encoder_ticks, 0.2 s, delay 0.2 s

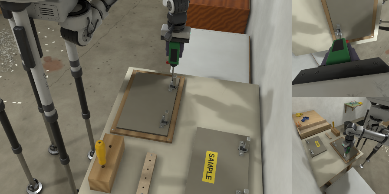R joints -69 104 75 121 70 95 35, 630 43 178, 0 0 -100, -100 -2 0, 42. Torso joints 638. Base. Camera 757 -1049 999, -16 70 -70, 98 22 0
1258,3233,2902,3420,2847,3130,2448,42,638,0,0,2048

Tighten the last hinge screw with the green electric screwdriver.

1259,3224,2920,3427,2862,3120,2448,32,637,0,0,2048
